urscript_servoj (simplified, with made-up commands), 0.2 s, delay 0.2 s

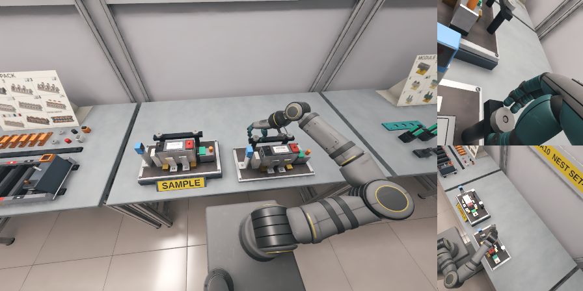R joints 92 75 102 112 -51 64 -33, 434 -64 118, -2 2 -100, 61 80 0, 40, tips 13 13 104, 18 65 105, 3 65 106. Torso joints 518. Base. Head -6 53. Camera 13 150 633, 60 -6 -80, -10 -100 0
servoj([1.5974, 1.3039, 1.7834, 1.9569, -0.8832, 1.1120, -0.5789])
rq_move(128)
set_thumb([0.013, 0.013, 0.104])
set_index([0.018, 0.065, 0.105])
set_middle([0.003, 0.065, 0.106])
set_torso([0.518])
set_base([0.000, 0.000, 0.0000])
set_head([-0.0986, 0.9201])

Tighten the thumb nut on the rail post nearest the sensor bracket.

servoj([1.1866, 1.4474, 1.7838, 1.4838, -0.7770, 1.7752, -1.4606])
set_base([0.000, 0.000, -0.0001])
